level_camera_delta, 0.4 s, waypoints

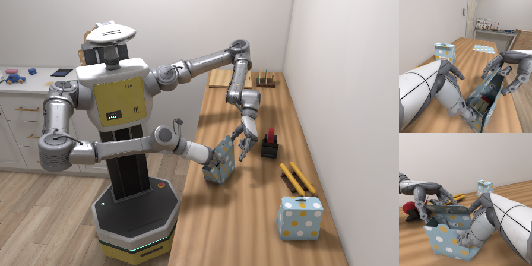R 47 710 891, 47 74 48, 78 -11 -61, 35, tips 13 17 134, 17 88 137, 7 47 70, -11 46 62. L 131 709 941, -55 79 -27, -43 0 90, 61, tips 10 2 134, 16 -104 135, 7 -47 80, -11 -43 71. Base. Camera 1643, -1 55 83, 100 1 0

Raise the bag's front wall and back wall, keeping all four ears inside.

R500500500500500500472t499518498i501483497m500500498r500500499 L500500500500500500499t500499500i500501500m500500499r500500501 B500500500
